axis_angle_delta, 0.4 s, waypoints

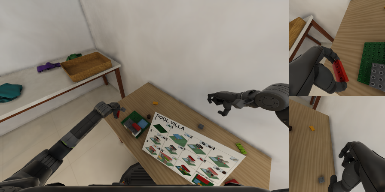R 372 -370 310, 0 1 -100, 97 26 0, 32, tips 15 14 108, 15 80 110, 6 43 74, -10 40 66, -21 39 59. L 471 204 106, 0 -1 -100, -100 0 0, 58, tips 16 -9 124, 23 -82 125, 6 -83 126, -10 -43 56, -22 -42 51. Base. Head 0 47. Camera 71 -1 728, 68 0 -73, 0 -100 0

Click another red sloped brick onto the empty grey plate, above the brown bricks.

right position: 0.0 0.0 0.0; gripper: 3.3; thumb: 0.0 0.0 0.0; index: 0.0 0.0 0.0; middle: 0.0 0.0 -0.1; ring: 0.0 0.0 0.0; little: 0.0 0.0 0.1
left position: -3.8 -5.0 0.7; rotation: 0.01 0.01 1.00 28.9; gripper: 4.4; thumb: 0.0 -2.2 -0.3; index: -0.1 1.2 -0.1; middle: 0.0 1.0 -0.2; ring: 0.0 0.1 0.0; little: 0.1 0.0 0.0
base: 0.0 0.0 0.0
